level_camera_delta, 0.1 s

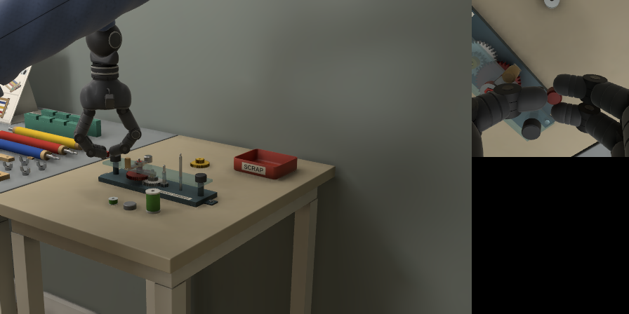R -283 426 1409, 0 100 -1, -97 -1 -24, 4, tips 0 -15 159, 15 12 160, -15 12 160. Base. Camera 506, 1 29 96, 100 -2 0

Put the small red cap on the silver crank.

R538488518500550499498t500501499i500499499m500500499 B500500500
